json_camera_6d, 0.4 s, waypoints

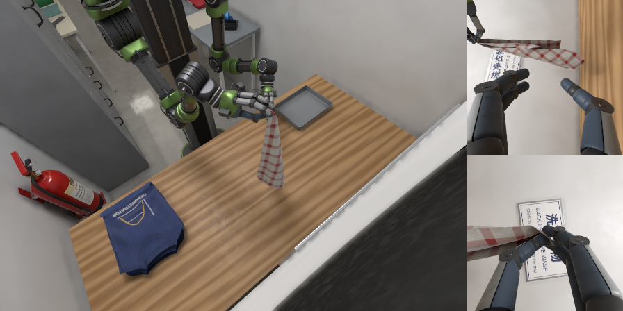R 94 -121 597, 90 26 -36, -17 -55 -82, 0, tips 0 -2 144, 12 4 148, -12 2 148. L 158 -195 981, -4 86 -51, 7 51 86, 50, tips 0 34 146, 12 -33 147, -12 -33 146. Base. Camera 1049, -8 -52 -85
{"right": {"position": [0.094, -0.121, 0.597], "rotation": [0.412, -0.795, 0.446, -0.166, -0.546, -0.821], "gripper": 0.000, "thumb": [0.000, -0.002, 0.144], "index": [0.012, 0.004, 0.148], "middle": [-0.012, 0.002, 0.148]}, "left": {"position": [0.158, -0.195, 0.981], "rotation": [-0.996, 0.005, 0.084, 0.075, 0.512, 0.855], "gripper": 0.050, "thumb": [0.000, 0.034, 0.146], "index": [0.012, -0.033, 0.147], "middle": [-0.012, -0.033, 0.146]}, "base": [0.000, 0.000, 0.000]}

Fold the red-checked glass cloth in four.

{"right": {"position": [0.096, -0.122, 0.598], "rotation": [0.435, -0.786, 0.439, -0.165, -0.549, -0.819], "gripper": 0.000, "thumb": [0.000, 0.025, 0.126], "index": [0.012, -0.021, 0.133], "middle": [-0.012, -0.022, 0.133]}, "left": {"position": [0.159, -0.200, 0.998], "rotation": [-0.994, -0.018, 0.105, 0.081, 0.515, 0.853], "gripper": 0.050, "thumb": [0.000, 0.034, 0.146], "index": [0.012, -0.033, 0.146], "middle": [-0.012, -0.033, 0.146]}, "base": [0.000, 0.000, 0.000]}
